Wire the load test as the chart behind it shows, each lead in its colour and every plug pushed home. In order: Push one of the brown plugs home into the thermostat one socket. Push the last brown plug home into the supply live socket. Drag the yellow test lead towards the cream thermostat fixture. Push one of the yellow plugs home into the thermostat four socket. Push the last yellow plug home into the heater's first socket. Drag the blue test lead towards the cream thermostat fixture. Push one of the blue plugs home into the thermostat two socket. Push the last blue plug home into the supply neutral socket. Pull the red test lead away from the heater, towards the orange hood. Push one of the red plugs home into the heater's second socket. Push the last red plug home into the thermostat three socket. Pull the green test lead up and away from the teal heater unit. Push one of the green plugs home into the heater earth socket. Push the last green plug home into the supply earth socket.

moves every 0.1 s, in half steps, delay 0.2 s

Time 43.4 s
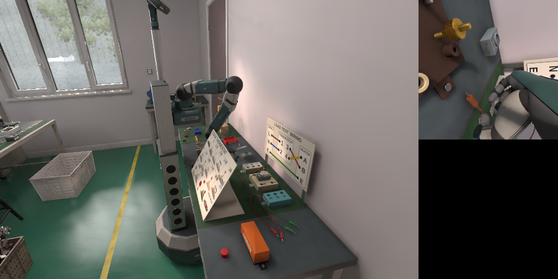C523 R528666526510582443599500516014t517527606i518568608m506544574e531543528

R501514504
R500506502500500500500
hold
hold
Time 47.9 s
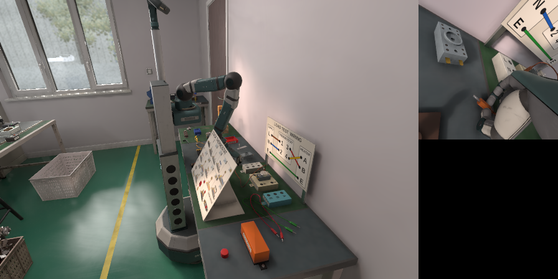C523 R533672530502600499588497452001t518536605i519558607m506544565e530536528

R509502502526542478500
R509502504525542474500
R509502502524540470500
R507502503523538468500
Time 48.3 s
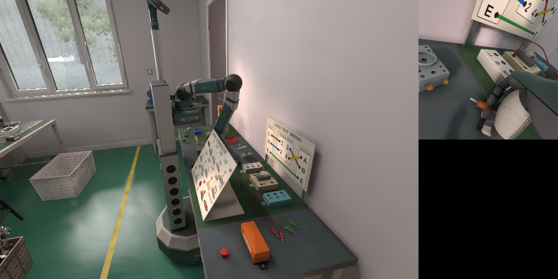C523 R536672531520597516568498427001t518535606i519558607m506544567e530539527

R505502503522536464500t501502499i500498499
R505504503522534460500m500500499
R502504501519530459500t501503499i500497499m500500498
R500502500517526457500
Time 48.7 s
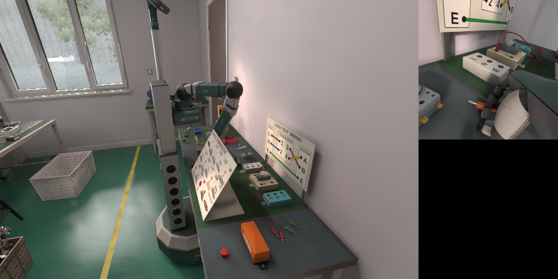C523 R538671532548585522544498410001t518536606i519558607m506544567e531548526

R498502500515522459500m500501497
R498504500511516469500t500503499
R498504500507510478500m500501498
R498504500506506488500
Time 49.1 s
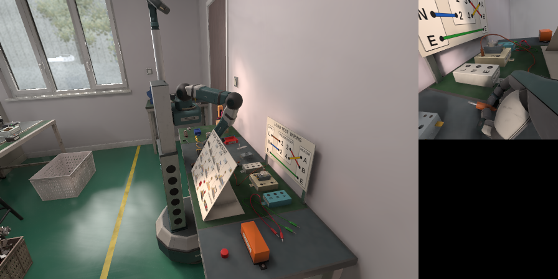C523 R540671532574564520527499404001t518536606i518558607m506545565e531563526

hold
R499506502500500500500
hold
hold
